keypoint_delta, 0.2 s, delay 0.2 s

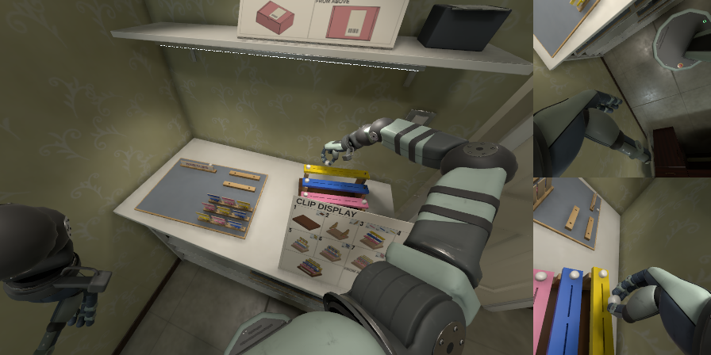R 259 509 566, 0 100 0, -64 -1 77, 12, tips 13 25 104, 20 49 105, 6 51 105, -8 36 47. L -317 380 2, -9 55 -83, 27 -79 -55, 81, tips 13 10 103, 18 -89 104, 3 -90 105, -11 -90 102. Base. Head -26 47. Camera 718, 0 73 68, 100 0 0

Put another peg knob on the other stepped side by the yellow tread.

R603504493492501506509501488t501508498i499495498m500496498r500500500 L500500500 B500500500
